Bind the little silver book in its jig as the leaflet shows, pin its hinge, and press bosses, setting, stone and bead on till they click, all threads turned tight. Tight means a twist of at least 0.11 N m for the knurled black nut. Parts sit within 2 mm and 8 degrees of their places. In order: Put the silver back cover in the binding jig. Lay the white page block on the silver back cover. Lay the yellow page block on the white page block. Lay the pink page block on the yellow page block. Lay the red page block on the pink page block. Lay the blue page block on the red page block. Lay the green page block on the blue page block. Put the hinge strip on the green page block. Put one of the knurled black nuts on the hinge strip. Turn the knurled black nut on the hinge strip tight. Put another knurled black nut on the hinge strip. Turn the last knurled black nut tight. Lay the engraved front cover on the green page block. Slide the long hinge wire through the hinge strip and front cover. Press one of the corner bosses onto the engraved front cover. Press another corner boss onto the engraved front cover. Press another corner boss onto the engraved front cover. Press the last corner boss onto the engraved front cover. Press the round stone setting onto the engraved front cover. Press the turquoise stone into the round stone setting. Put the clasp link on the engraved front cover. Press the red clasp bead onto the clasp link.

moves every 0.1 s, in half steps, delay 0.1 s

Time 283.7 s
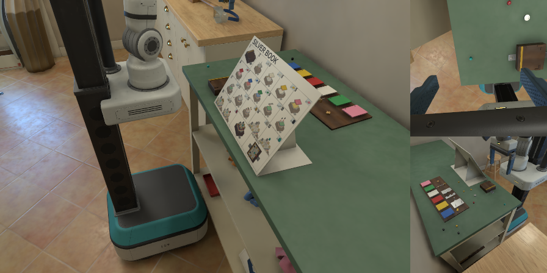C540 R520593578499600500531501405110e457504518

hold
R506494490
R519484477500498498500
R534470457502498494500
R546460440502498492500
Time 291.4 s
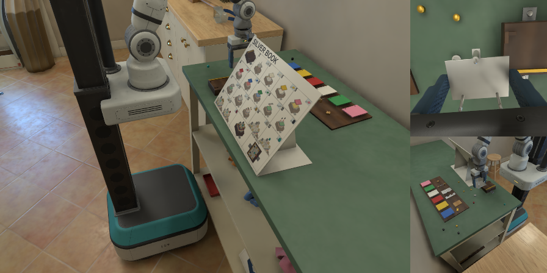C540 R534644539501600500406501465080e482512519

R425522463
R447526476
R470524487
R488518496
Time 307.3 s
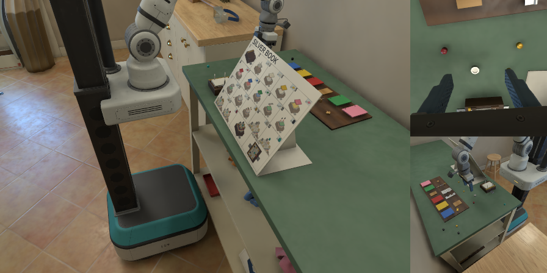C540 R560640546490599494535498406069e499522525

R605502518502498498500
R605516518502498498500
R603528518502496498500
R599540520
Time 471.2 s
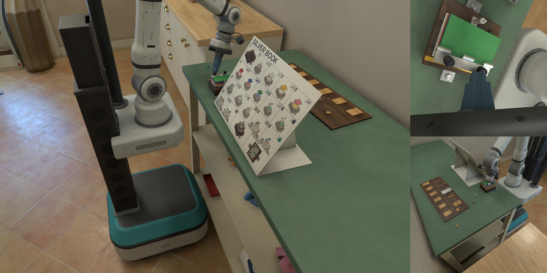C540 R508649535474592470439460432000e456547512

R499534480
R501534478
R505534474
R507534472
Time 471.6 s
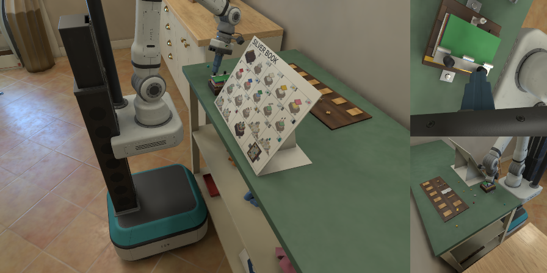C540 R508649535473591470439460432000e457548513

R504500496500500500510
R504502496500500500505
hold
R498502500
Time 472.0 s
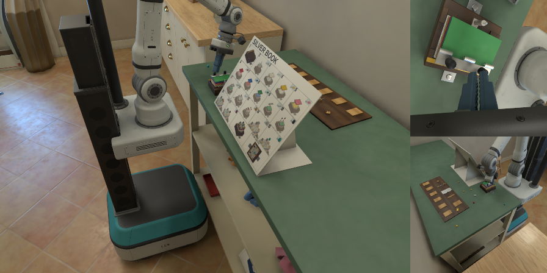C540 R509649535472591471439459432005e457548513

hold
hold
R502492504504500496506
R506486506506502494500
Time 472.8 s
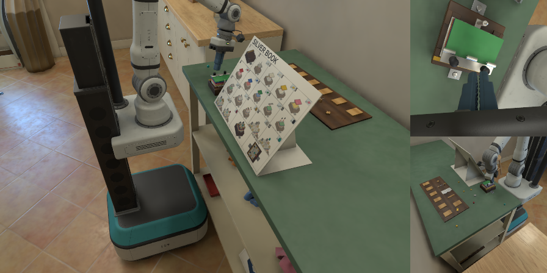C540 R510647536479596480433471431003e451547509

R512486508521510477500
R510486506521510479500
R508490504515508483500
R510494504508506488515
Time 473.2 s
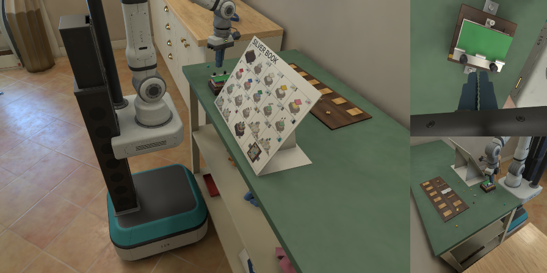C540 R513644537495600495425493434003e441547503

R526498505502504494500
R546500508498504498540
R574502513494508500539
R596502515492512502540
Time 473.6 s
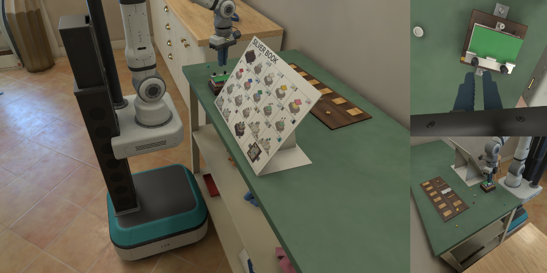C540 R518643539500600499423499437015e442546504

R608500514490512502540
R610498508492512502540
R606494500494510500540
R606490492496510500538
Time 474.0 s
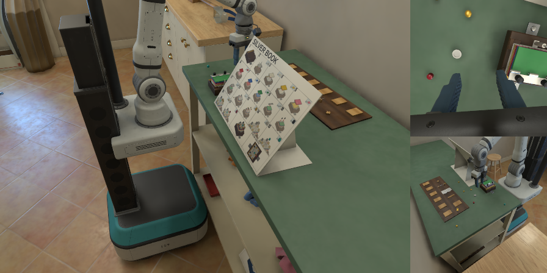C540 R539642542498600492418494444051e462549513

R605484480498510500500
R601484468502510498500
R598492458504508498500
R596504451506508498500
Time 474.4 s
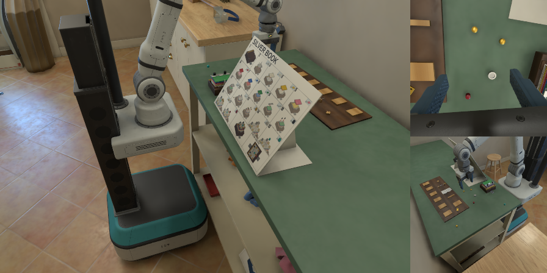C540 R562640538497600492414493450087e479554516

R596520451506508496500
R590534451506508496500
R586544451506508496500
R582550453504508496500
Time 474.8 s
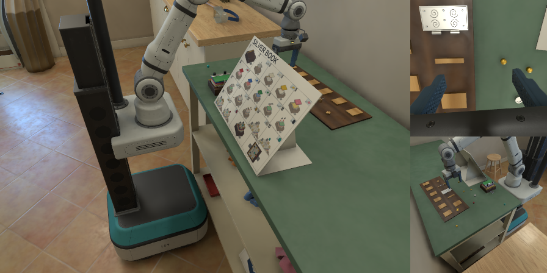C540 R582643528498600496411496455089e495561514

R569550460504506496500
R553548470504504496500
R533538481502504498500
R516526493
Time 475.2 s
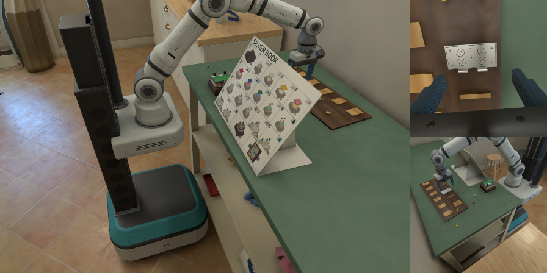C540 R597653520499600500409499459089e508571511

R506514498
hold
R498502500
hold
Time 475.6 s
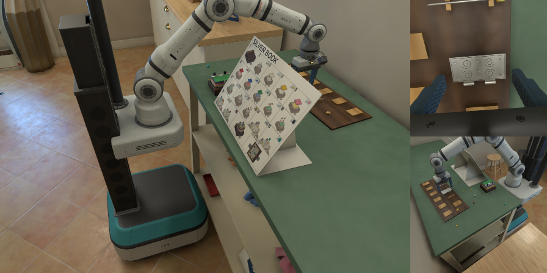C540 R599657518500600500408500460089e511573510

hold
hold
R502516494
R504530490
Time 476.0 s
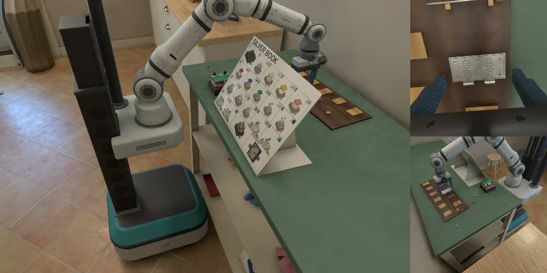C540 R599657518500600500408500460089e511573510

R504528492
R500514498
hold
R500502500
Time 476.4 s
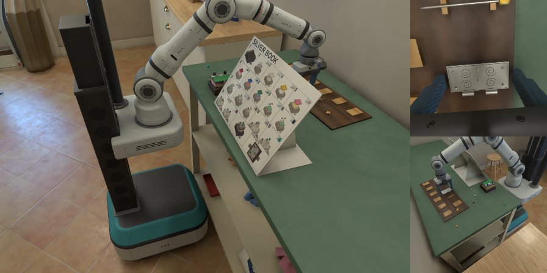C540 R599662517500600500408500460089e512574510

hold
hold
R500500500500500500482
hold
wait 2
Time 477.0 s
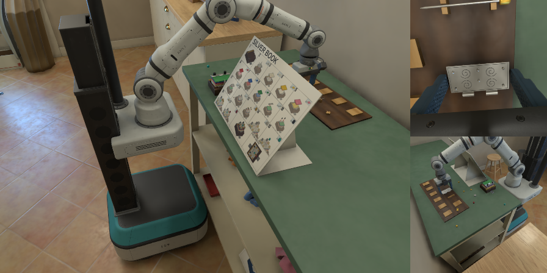C540 R600662517500600500408500460080e512574510

R498496500
R498478500
R492456502500502498500
R468436513496504498500
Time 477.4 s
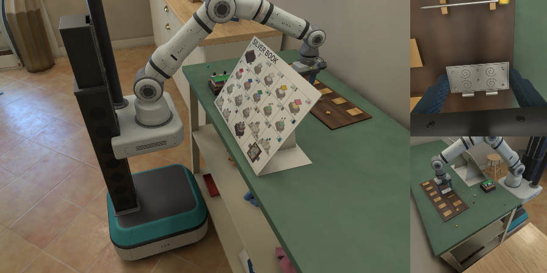C540 R599661517500600500408500460080e512574510

R441430524494504498500
R421436537492504500500
R410452543492506500500
R404472549492506502500
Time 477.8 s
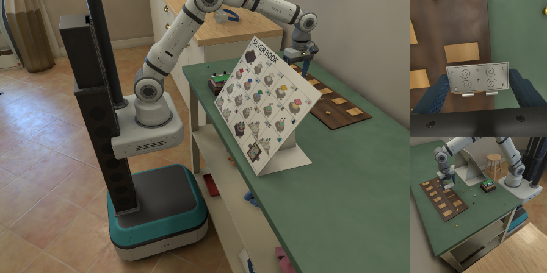C540 R589648522501600496407500463080e500564512

R400486550492504502500
R400500552492504504500
R398506552494504506500
R394506540
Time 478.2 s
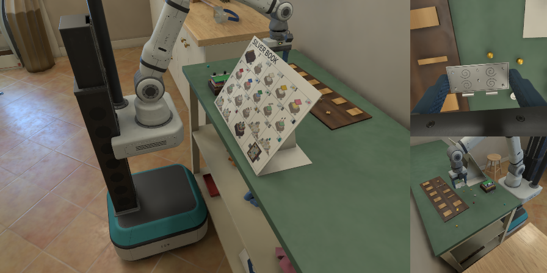C540 R568644532501599490406497467080e483556515

R389504526500502504500
R386498506504502502500
R388494488506502500500
R393490470510502500500
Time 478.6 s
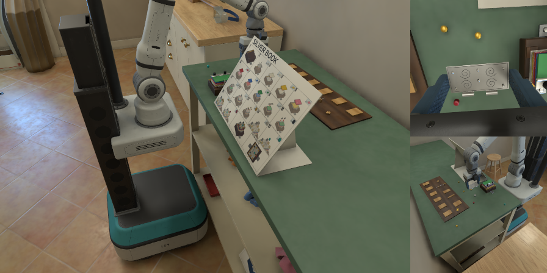C540 R545646537498599489405495468080e467550514

R397490462512500500500
R409496461512500498500
R423504465510500498500
R449512476506502500500
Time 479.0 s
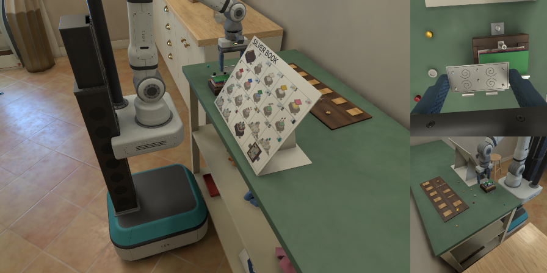C540 R523644530500600497405499468080e445546505

R472514487
R490512496
R498506498
hold
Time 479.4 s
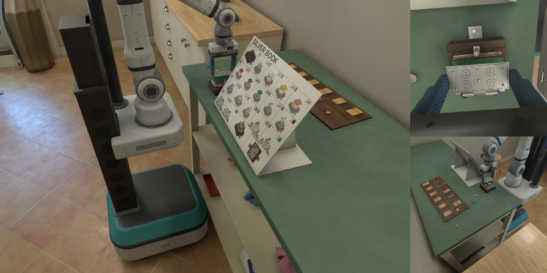C540 R516647527500600500405500469080e437547503

hold
hold
R500510500
R500520502500498500500
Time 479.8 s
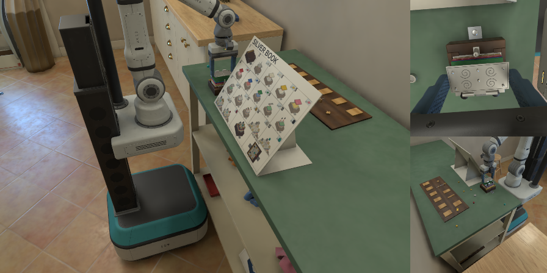C540 R516647527500600500405500469080e438547503

R500522502
R500516500
R500508500
R502502500
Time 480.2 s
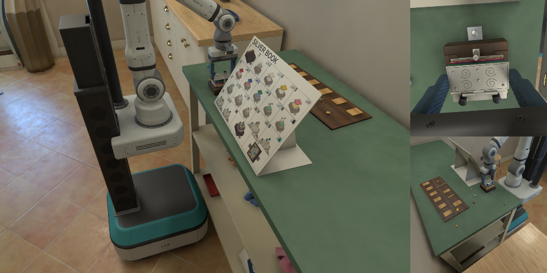C540 R516651527500600500405499468080e440547504

hold
R502502502
hold
R502502502
R502504500
R500506500
R498504500
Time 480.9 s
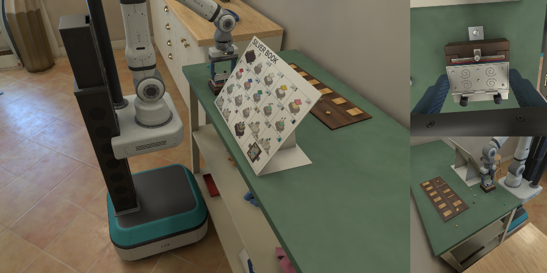C540 R516652527500600500405500468080e441547504

R498504500
hold
hold
R500500502
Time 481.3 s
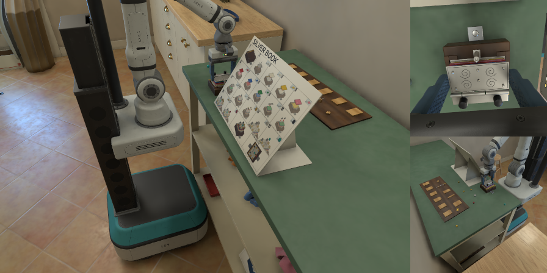C540 R516653527500600499405500468080e441547504

hold
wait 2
R500500500500500500510
hold
hold
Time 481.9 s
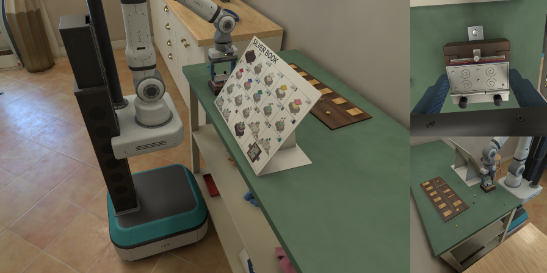C540 R516653527500600499405500468080e441547504

hold
hold
hold
R500490500
R500470500
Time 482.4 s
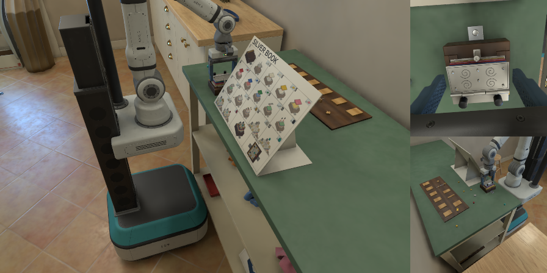C540 R516653527500600499405499468090e441547504

R510458506500494500489
R529462519496486502500
R555478536492476508468
R576492553488466510500
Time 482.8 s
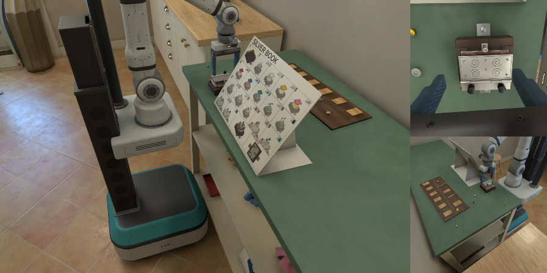C540 R520645530499600497408498462090e441547504

R590500553486460509460
R600502544488456510460
R605498522490452508460
R608492494492450508460
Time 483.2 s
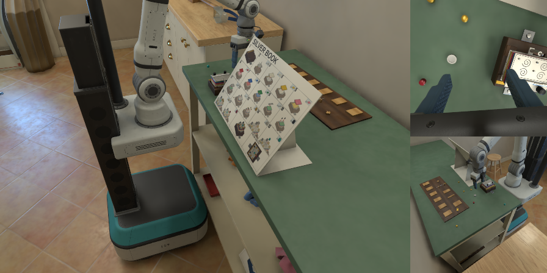C540 R540645540494599487424487437068e463549513

R603484468496450508464
R600480450500452506500
R592480437502456506500
R589482431502456508500
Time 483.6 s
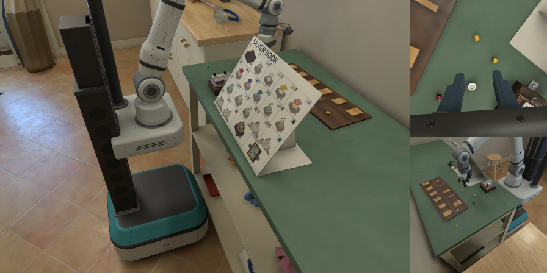C540 R561641533494598483451482414032e480554517

R589490429502454508500
R589498429500452508500
R589508429500452508500
R591520431498450510500
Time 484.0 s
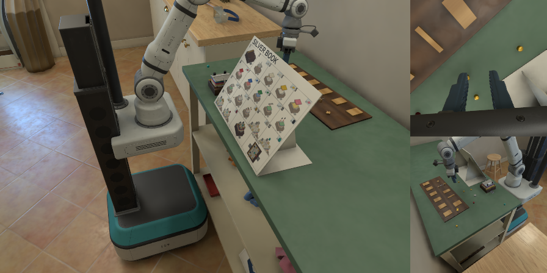C540 R580639518494598482484481403028e493561514

R588532435498448510500
R584544439498448508500
R576550445496452508500
R566552454496460506500
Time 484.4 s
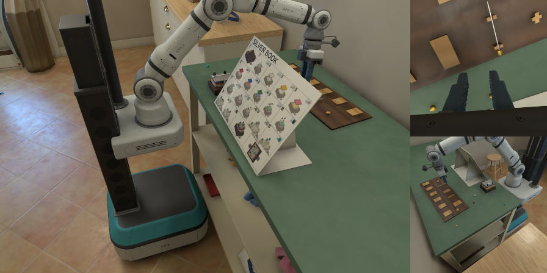C540 R599647505494598479522481404028e510572510

R547548468496472504500
R527536481498484502500
R512520494498492500500
R504510498
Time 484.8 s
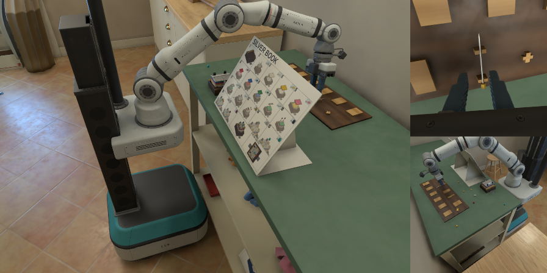C540 R608656499495597476539480410028e519582508

hold
hold
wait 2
R500512494500502500490
R502522490500502500488
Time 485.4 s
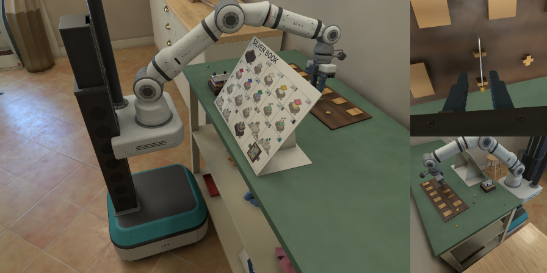C540 R608656499495597475539479411028e520582508

R502524488500502500500
R500520492
R498514496
hold
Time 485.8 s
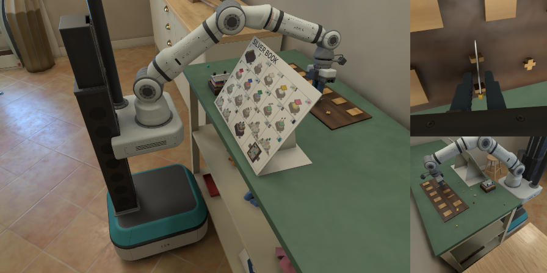C540 R608661497495597475538479410016e521584507

R500502500
hold
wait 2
R500498500500500500484
hold
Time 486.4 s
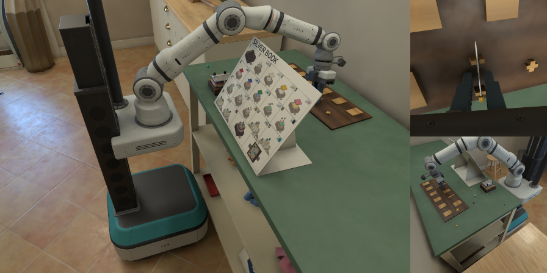C540 R608662497495597475538479410016e521584507

hold
hold
R498498500
R496480502
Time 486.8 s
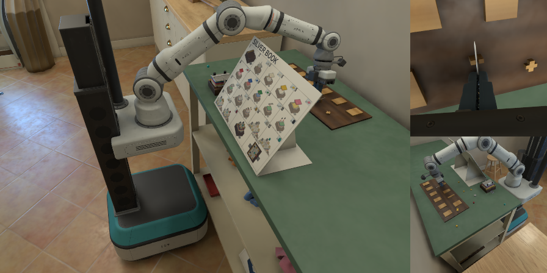C540 R608662497495597475538479410001e521584507

R492460506
R473442523500502502500
R451434538498502504500
R434432552496502504500
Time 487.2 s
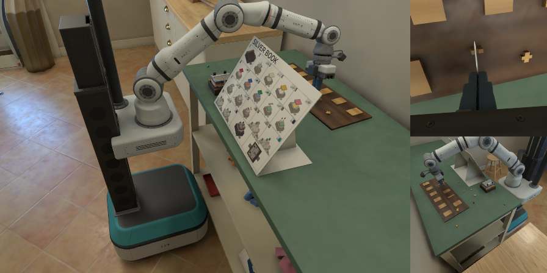C540 R606655498494597475538479410001e518581508

R424436557496502506500
R420444559498502506500
R416450561498502506500
R410458563
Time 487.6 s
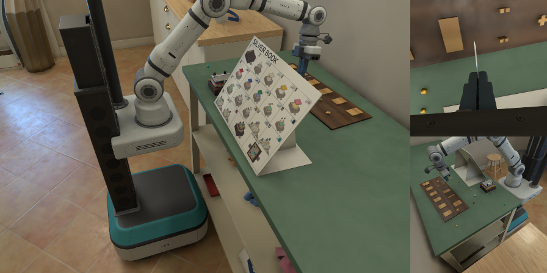C540 R591642510491596473538478410001e506569513

R408470563498500504500
R404482559
R402490556500500504500
R398500554502500502500
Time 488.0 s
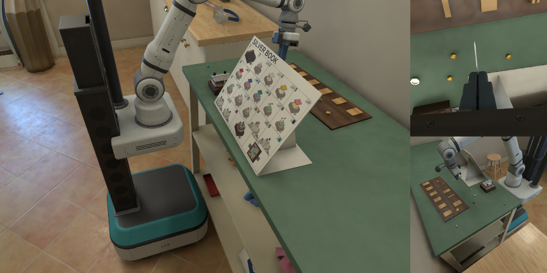C540 R571635523489595471538477410001e490559517

R398508552
R396512548502498500500
R394514542504498500500
R391514532506500500500
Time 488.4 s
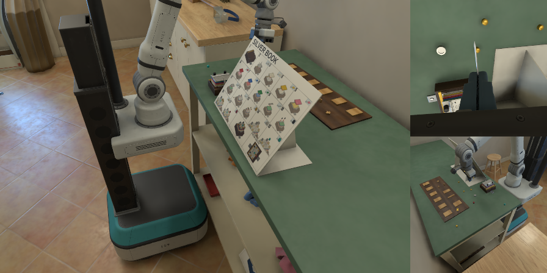C540 R549636533489595472539478410001e474552517

R387510520510502500500
R388508506512504500500
R386504488516506503500
R391500472518508503500
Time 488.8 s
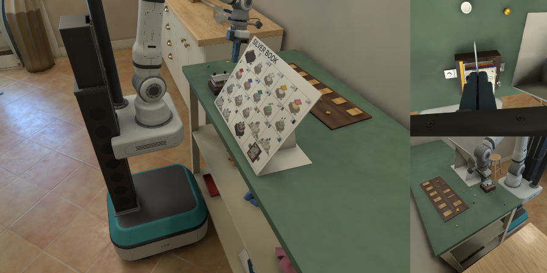C540 R526639537490597477538483409001e456548511

R397498458520508503500
R410502457518506503500
R423510463516506503500
R451516476510504502500
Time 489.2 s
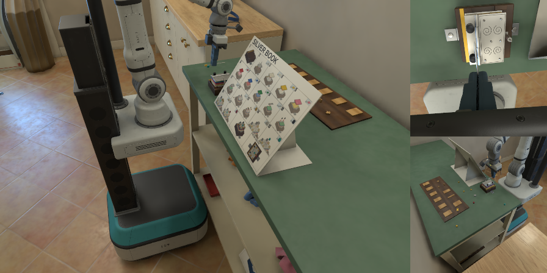C540 R504640530488599491533495406001e434547500

R474518487
R492514496502502502500
R498506498
R498502500500500500500
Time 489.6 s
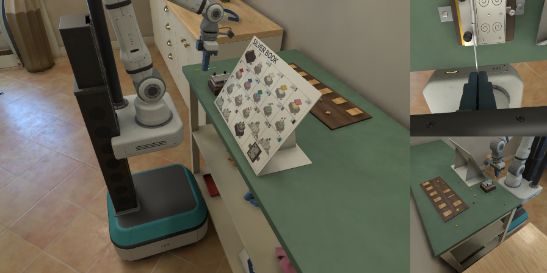C540 R497643527487599496531500405001e426548498

R500500500
hold
hold
R486512495
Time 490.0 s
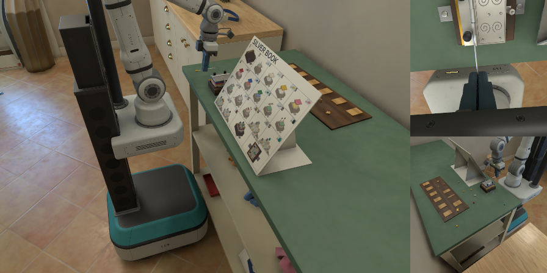C540 R497643527487599496531500405001e426548498

R470524493
R466532491
R474534493
R488534496
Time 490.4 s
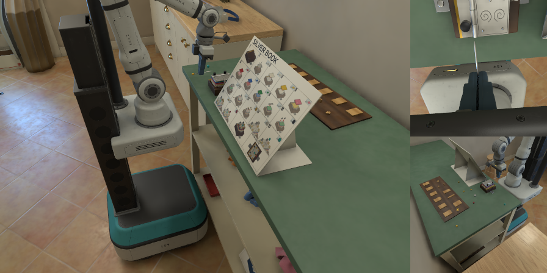C540 R492648525487599496531500405001e423549497

R498528500
R508516502
R510506504
R510500504
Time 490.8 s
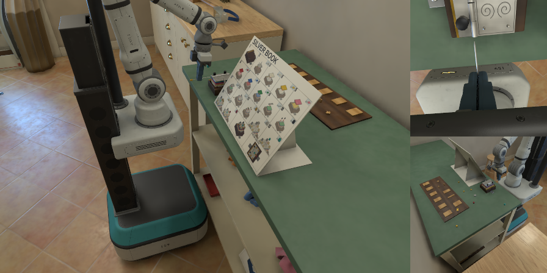C540 R491653525486599496531500405001e426548498

R508498502
R506498500
hold
hold
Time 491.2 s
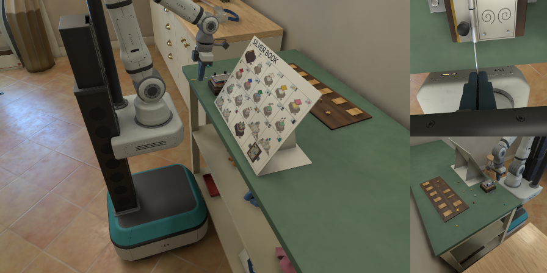C540 R493653525486599496531500405001e427548498

R500500500
R496500498
R496498500
R502496500
R506498502
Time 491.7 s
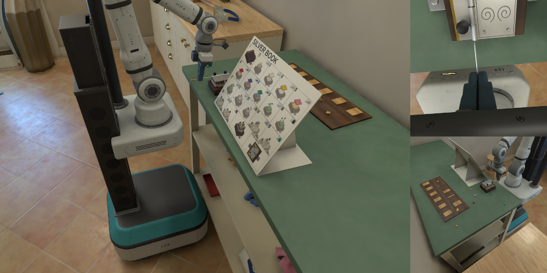C540 R492653525487599496531500405001e426548498

R506500502
R506500502
hold
hold
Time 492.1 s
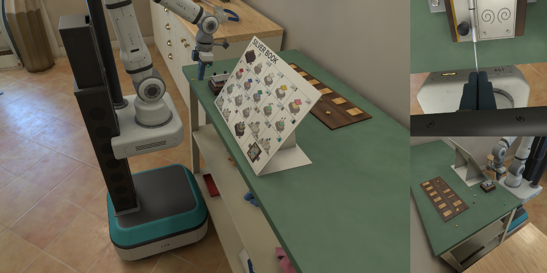C540 R493653525486599496531500405001e427548498

R500500500
R496500498
R496502500
R502504500
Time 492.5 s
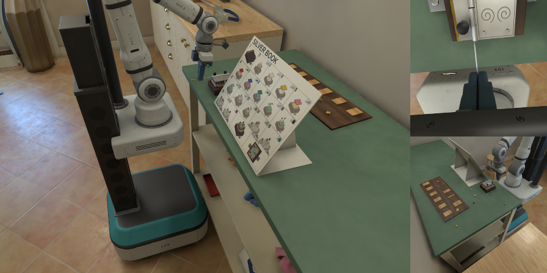C540 R492653525486599496531500405001e426548498

R506504502
R506500502
hold
hold
